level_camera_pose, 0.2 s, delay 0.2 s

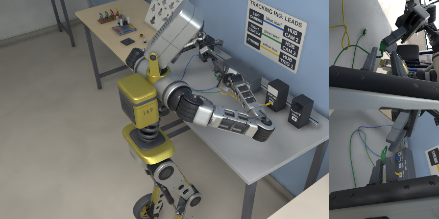R 223 1028 1480, -22 47 85, 49 -70 51, 9. L 203 1013 1535, 26 44 -86, -49 -71 -51, 32. Base. Camera 1226, -4 64 77, 100 6 0
R556757620478547585549430551009 L551753634526544414451429449032 B500500500

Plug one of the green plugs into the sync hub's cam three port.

R556757620478547585549430551000 L551758628527544414452429449032
